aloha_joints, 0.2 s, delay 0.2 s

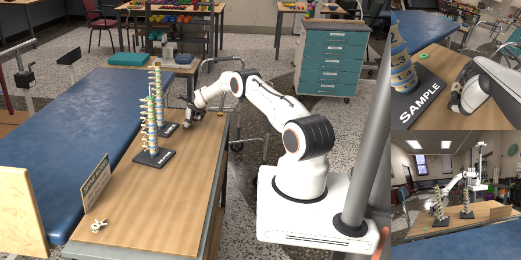R joints 57 77 47 -15 18 41, 573 -727 15, 35 3 -94, 7 -100 0, 15, tips 24 40 155, 25 92 156, 9 61 92, -14 58 82, -30 58 75. Torso joints 574. Base. Camera 232 928 903, 15 -87 -48, -99 -17 0
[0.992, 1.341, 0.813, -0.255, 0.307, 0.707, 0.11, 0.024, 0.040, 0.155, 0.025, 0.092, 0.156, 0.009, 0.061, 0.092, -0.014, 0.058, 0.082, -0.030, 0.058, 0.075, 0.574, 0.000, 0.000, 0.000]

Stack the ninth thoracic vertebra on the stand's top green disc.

[0.986, 1.233, 0.869, -0.238, 0.395, 0.615, 0.01, 0.025, 0.045, 0.153, 0.025, 0.087, 0.155, 0.009, 0.063, 0.090, -0.014, 0.059, 0.080, -0.030, 0.059, 0.073, 0.574, 0.000, 0.000, 0.000]
